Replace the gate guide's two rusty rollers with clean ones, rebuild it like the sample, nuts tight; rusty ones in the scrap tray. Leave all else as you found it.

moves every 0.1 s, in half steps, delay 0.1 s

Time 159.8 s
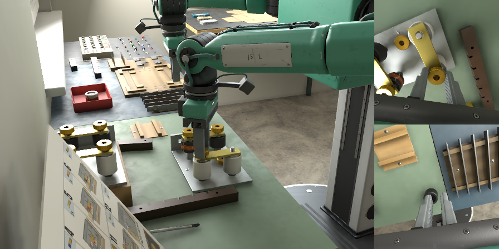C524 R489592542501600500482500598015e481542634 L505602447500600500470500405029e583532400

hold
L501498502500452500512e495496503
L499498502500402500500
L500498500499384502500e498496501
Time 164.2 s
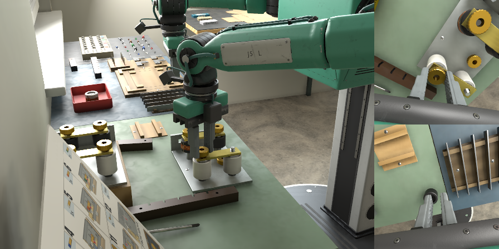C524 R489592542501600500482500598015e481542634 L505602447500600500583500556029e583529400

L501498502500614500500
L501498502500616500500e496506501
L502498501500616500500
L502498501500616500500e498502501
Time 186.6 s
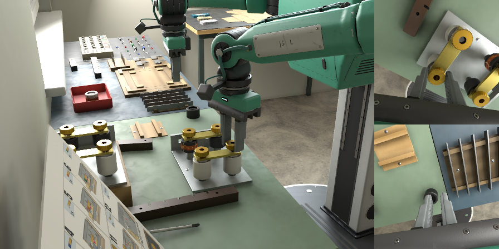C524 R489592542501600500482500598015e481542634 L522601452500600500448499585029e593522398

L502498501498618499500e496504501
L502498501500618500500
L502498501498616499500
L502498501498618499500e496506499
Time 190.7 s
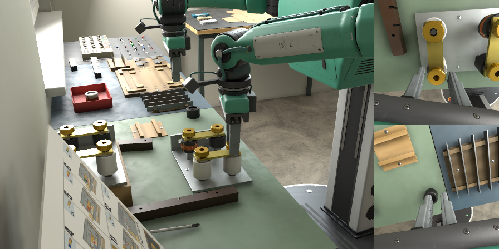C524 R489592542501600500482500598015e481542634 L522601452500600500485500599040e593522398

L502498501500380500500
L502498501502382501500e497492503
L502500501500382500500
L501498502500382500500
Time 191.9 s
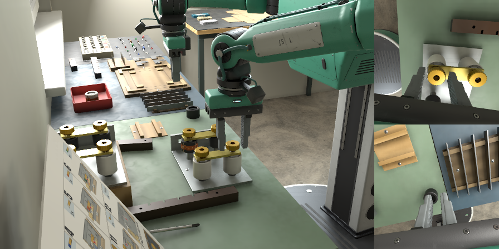C524 R489592542501600500482500598015e481542634 L522601452500600500400500492040e593519399

L502498501500618500500
L502498501500618500500e496510499
L501498502500618500491
L501498502500618500500e496504501
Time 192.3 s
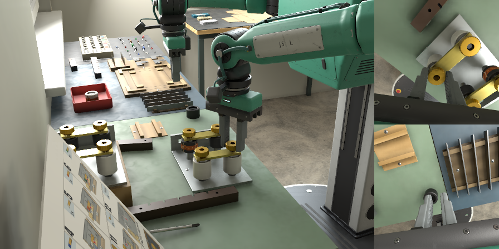C524 R489592542501600500482500598015e481542634 L522601452500600500431500572029e593521398

L501498502500618500500
L502498501498618499500
L502498501500618500500e498508499
L502498501500618500500
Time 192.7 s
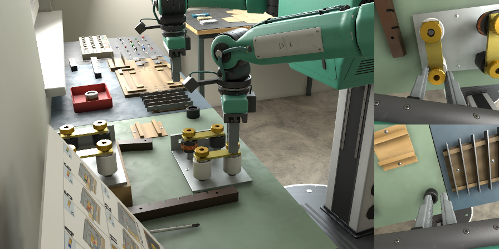C524 R489592542501600500482500598015e481542634 L522601452500600500513500599029e593523398

L501498502498620499500e496504499
L501498502500618500500
L501498502500618500500e496504501
L501498502499618502500
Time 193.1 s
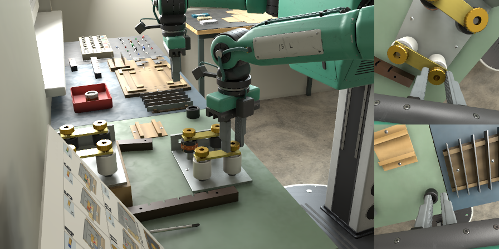C524 R489592542501600500482500598015e481542634 L522601452500600500585500552029e593524397

L501498502500618500500e498504499
L501498502500620500500
L501498502499620502500
L501498502500620500500e496504501
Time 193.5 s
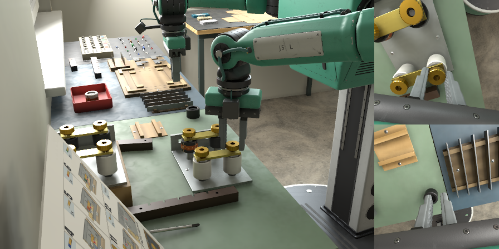C524 R489592542501600500482500598015e481542634 L522601452500600500594500466029e594525397

L501498502500618500500
L501498502500618500500
L501498502500618500500e496502501
L501498502500620500500
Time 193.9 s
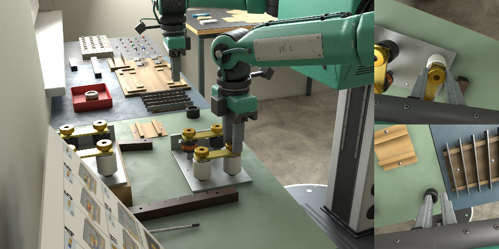C524 R489592542501600500482500598015e481542634 L522601452500600500532500405029e594527397

L501498502500610500500
L501498502500568500500
L501498502499524502500
hold
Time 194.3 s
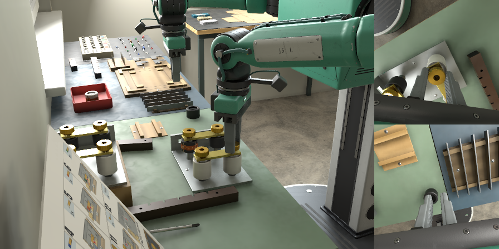C524 R489592542501600500482500598015e481542634 L522601452500600500459500409029e594528396

hold
L501498502500448500512e495492503
L501498502500398500500
L501498502500382500500e495494503
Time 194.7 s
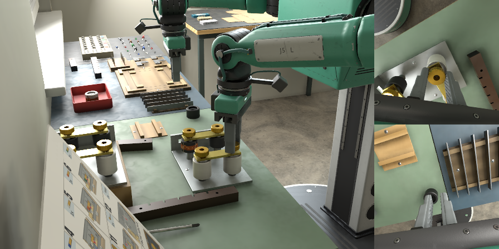C524 R489592542501600500482500598015e481542634 L522601452500600500471500404032e594528396

L502498501500380500500
L500498500500382500500e495494503
L500498500500384500500
L502498501500382500500e498494501
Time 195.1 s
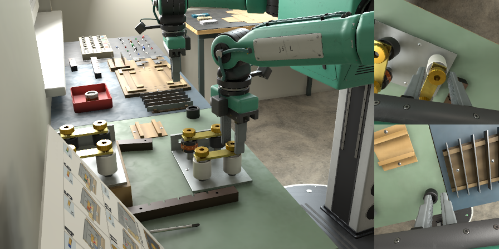C524 R489592542501600500482500598015e481542634 L522601452500600500557500418041e594526397

L502498501500382500500
L501498502500380500500e495494503
L501498502500380500500
L502498501500384500500e497490503
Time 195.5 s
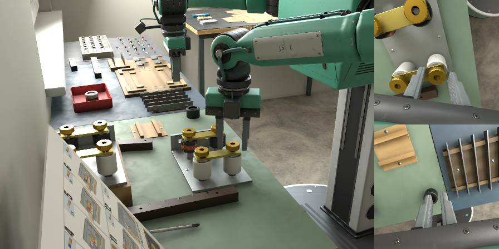C524 R489592542501600500482500598015e481542634 L522601452500600500600500494041e593525397

L502498501500382500500
L502498501500382500500
L502498501500382500500e495496503
L502498501500382500500
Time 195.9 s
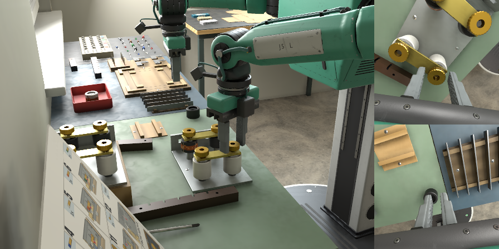C524 R489592542501600500482500598015e481542634 L522601452500600500567500574041e593524397

L501498502499382502500e495494503
L501498502499380502500
L500498500500382500500e494488505
L500498500502382501500
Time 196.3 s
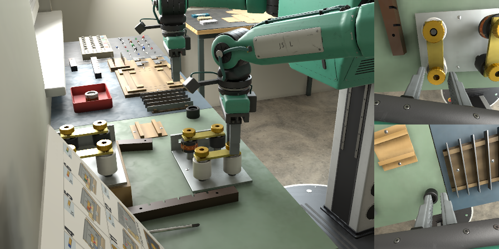C524 R489592542501600500482500598015e481542634 L522601452500600500485500599041e593523398

L502498501500382500500
L504498501500380500500e494490505
L501498502500382500500
L501498502499382502500
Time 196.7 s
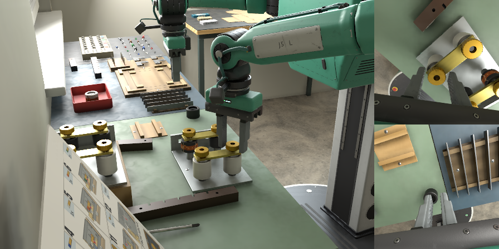C524 R489592542501600500482500598015e481542634 L522601452500600500413500549041e593520398

L502498501499390502500e497494503
L502498501502432501500
L501498502500478500500
hold
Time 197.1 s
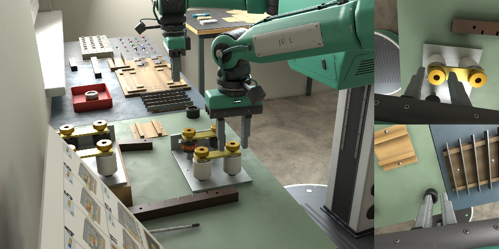C524 R489592542501600500482500598015e481542634 L522601452500600500402500478041e593519399

L500498500500500500500
hold
L502498501500508500481
L502498501500550500500
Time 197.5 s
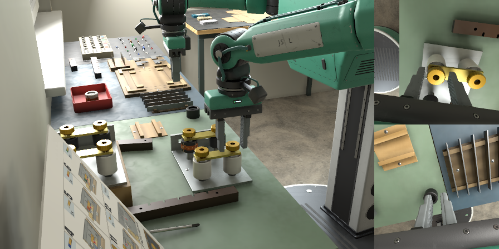C524 R489592542501600500482500598015e481542634 L522601452500600500403500476041e593519399

L502498501500594500500e499508498
L502500501500614500500
L502500501500618500500e498506499
L502500501500618500492
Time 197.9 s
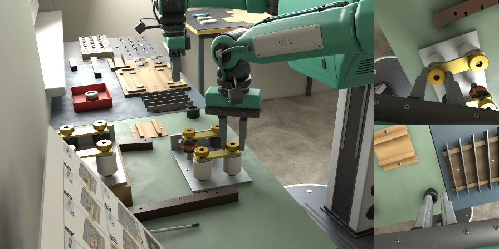C524 R489592542501600500482500598015e481542634 L522601452500600500406500535029e593521398

L502500501500620500500e496506501
L502500501500618500500
L502500501500618500500
L502500501500616500500e496506501
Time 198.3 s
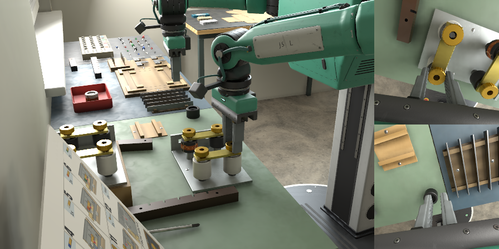C524 R489592542501600500482500598015e481542634 L522601452500600500469500595029e593522398

L502500501498618499500
L502500501498618499500
L502500501500618500500e499510498
L502500501500618500500
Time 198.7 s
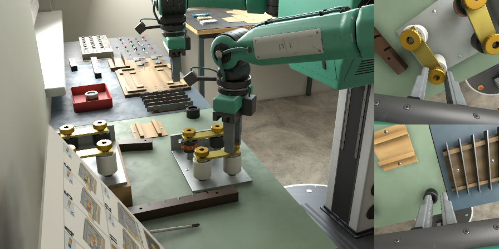C524 R489592542501600500482500598015e481542634 L522601452500600500554500584029e593524397

L502500501498618499500e496502501
L502500501500620500500
L502500501500618500500e498506499
L502500501499618502500
